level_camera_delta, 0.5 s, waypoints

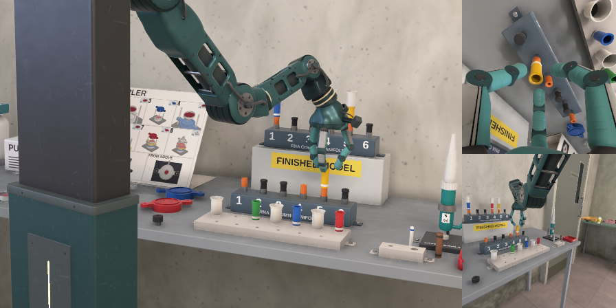R 249 402 1877, -1 100 0, -99 -1 -14, 38, tips 0 -27 152, 23 13 152, -24 14 153. Base. Camera 551, 1 20 98, 100 -3 0

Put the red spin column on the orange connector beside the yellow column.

R512526401500500500481t500510497i489493496m512493496 B500500500
